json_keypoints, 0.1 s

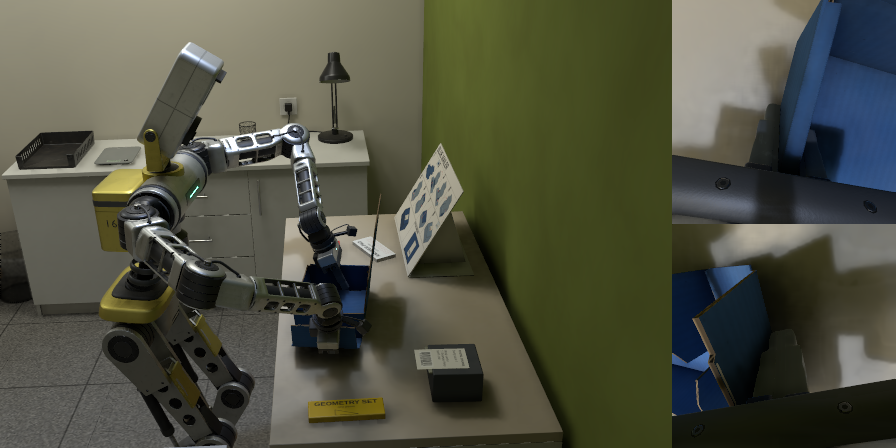R 476 -208 39, -2 45 -89, 3 -89 -45, 0. L 470 137 23, 39 1 -92, 3 -100 1, 9. Base. Camera 683 -1720 1059, -11 90 -41, 99 11 -3
{"right": {"points": [477.6, -262.2, 145.7, 475.2, -198.9, 43.3, 475.9, -216.7, 34.2]}, "left": {"points": [423.0, 136.1, 133.7, 470.8, 122.3, 23.6, 469.8, 151.7, 23.4]}, "base": [0.0, 0.0, 0.000]}

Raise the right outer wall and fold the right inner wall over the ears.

{"right": {"points": [478.1, -251.6, 170.5, 474.9, -180.1, 73.7, 475.6, -197.5, 62.9]}, "left": {"points": [421.7, 134.8, 122.8, 471.2, 127.6, 13.3, 470.3, 147.5, 13.4]}}
